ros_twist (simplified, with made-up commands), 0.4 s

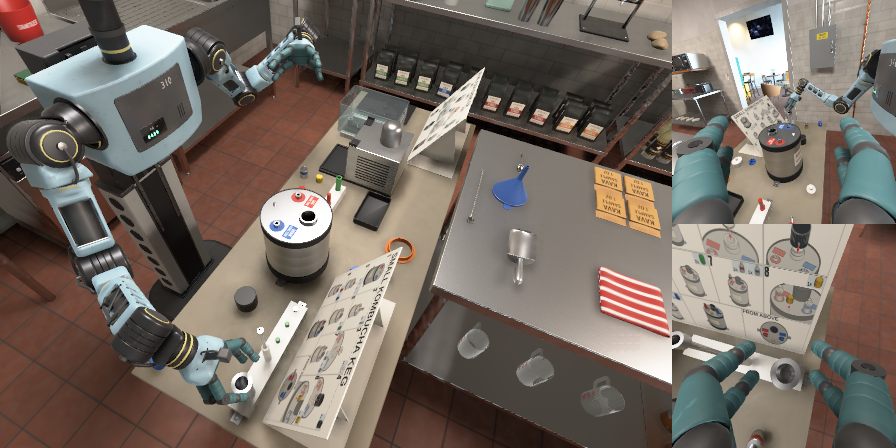R 573 -386 953, 59 18 -79, 28 -96 -1, 57, tips 19 -37 131, 19 36 131, -19 36 131, -19 -36 131. L 315 323 1204, 35 -93 -7, -93 -34 -13, 112, tips 19 66 131, 19 -66 131, -19 -66 131, -19 66 131. Base. Camera 777 -496 1682, -21 59 -78, 91 41 7

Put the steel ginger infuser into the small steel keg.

right_twist: {linear: {x: 0.003, y: -0.002, z: -0.023}, angular: {x: -0.01, y: 0.05, z: -0.06}}
right_gripper: {position: 0.060}
right_thumb: {thumb_x: 0.000, thumb_y: 0.000, thumb_z: 0.000}
right_index: {index_x: 0.000, index_y: 0.000, index_z: 0.000}
right_middle: {middle_x: 0.000, middle_y: 0.000, middle_z: 0.000}
right_ring: {ring_x: 0.000, ring_y: 0.000, ring_z: 0.000}
left_twist: {linear: {x: 0.000, y: 0.000, z: 0.000}, angular: {x: 0.00, y: 0.00, z: 0.00}}
left_gripper: {position: 0.112}
left_thumb: {thumb_x: 0.000, thumb_y: 0.000, thumb_z: 0.000}
left_index: {index_x: 0.000, index_y: 0.000, index_z: 0.000}
left_middle: {middle_x: 0.000, middle_y: 0.000, middle_z: 0.000}
left_ring: {ring_x: 0.000, ring_y: 0.000, ring_z: 0.000}
cmd_vel: {linear: {x: 0.000, y: 0.000}, angular: {z: 0.000}}
